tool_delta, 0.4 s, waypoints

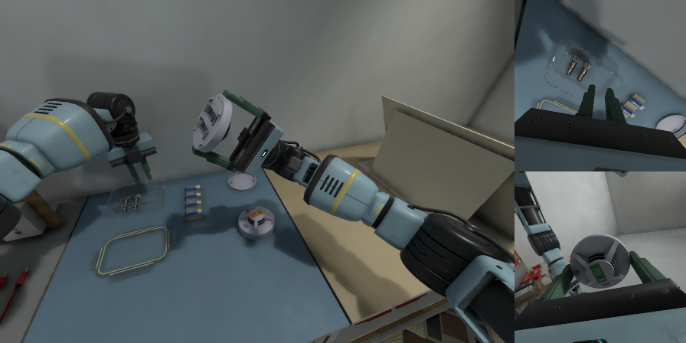R -73 154 331, -73 -61 -32, 55 -79 25, 99. L -336 384 474, 0 100 1, 78 -1 62, 20. Base. Camera 472, 0 61 79, 100 0 0

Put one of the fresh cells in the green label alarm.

R500500500500500500490 L487530501497502465500 B500500500
